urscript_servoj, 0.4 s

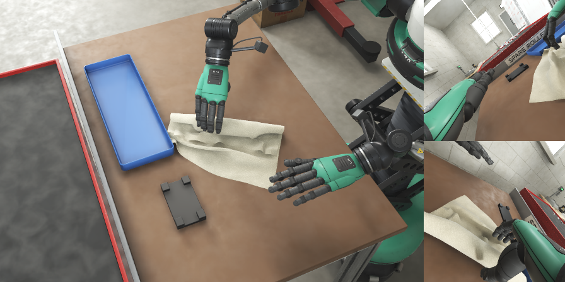R joints 83 32 -58 79 84 -65 -21, 642 -61 52, 6 10 -99, 52 85 11, 67, tips 15 6 124, 21 87 125, 4 88 125, -12 88 122, -27 90 109. L joints 84 78 -76 133 25 -53 71, 557 223 73, 47 -4 -88, -88 7 -47, 29, tips 56 -104 74, 27 -143 97, 4 -154 102, -18 -145 97, -40 -123 85. Torso joints 166. Base. Camera 943 646 948, -23 -57 -79, -93 37 0
servoj([1.4507, 0.5572, -1.0116, 1.3733, 1.4590, -1.1430, -0.3658]) # right
rq_move(76) # right
set_thumb([0.015, 0.006, 0.124]) # right
set_index([0.021, 0.087, 0.125]) # right
set_middle([0.004, 0.088, 0.125]) # right
set_ring([-0.012, 0.088, 0.122]) # right
set_little([-0.027, 0.090, 0.109]) # right
servoj([1.4581, 1.3688, -1.3206, 2.3211, 0.4313, -0.9317, 1.2428]) # left
rq_move(177) # left
set_thumb([0.056, -0.104, 0.074]) # left
set_index([0.027, -0.143, 0.097]) # left
set_middle([0.004, -0.154, 0.102]) # left
set_ring([-0.018, -0.145, 0.097]) # left
set_little([-0.040, -0.123, 0.085]) # left
set_torso([0.166])
set_base([0.000, 0.000, 0.0000])

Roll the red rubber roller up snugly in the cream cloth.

servoj([1.4206, 0.5721, -1.0495, 1.3802, 1.4604, -1.0841, -0.3805]) # right
rq_move(124) # right
set_thumb([0.015, 0.015, 0.124]) # right
set_index([0.021, 0.081, 0.125]) # right
set_middle([0.004, 0.083, 0.125]) # right
set_ring([-0.012, 0.084, 0.122]) # right
set_little([-0.027, 0.086, 0.109]) # right
servoj([1.4604, 1.3701, -1.3190, 2.3233, 0.4339, -0.9333, 1.2417]) # left
rq_move(176) # left
set_thumb([0.055, -0.104, 0.074]) # left
set_ring([-0.018, -0.144, 0.098]) # left
set_base([0.000, 0.000, -0.0001])
